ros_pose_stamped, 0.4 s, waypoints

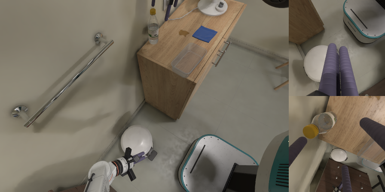R 779 -400 1039, 17 2 -99, -36 -93 -8, 116. L 509 228 687, -30 -62 -72, -92 39 5, 9. Camera 423 212 1498, 31 -31 -90, -81 -58 -8
right_pose: {position: {x: 0.7790, y: -0.4003, z: 1.0387}, orientation: {x: -0.979, y: 0.186, z: -0.080, w: 0.026}}
right_gripper: {position: 0.1160}
left_pose: {position: {x: 0.5094, y: 0.2277, z: 0.6868}, orientation: {x: 0.521, y: -0.768, z: 0.184, w: 0.323}}
left_gripper: {position: 0.0090}

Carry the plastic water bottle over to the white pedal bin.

right_pose: {position: {x: 0.8299, y: -0.3954, z: 1.0365}, orientation: {x: -0.961, y: 0.256, z: -0.105, w: 0.007}}
left_pose: {position: {x: 0.4994, y: 0.2595, z: 0.6297}, orientation: {x: 0.589, y: -0.709, z: 0.200, w: 0.332}}
left_gripper: {position: 0.0000}
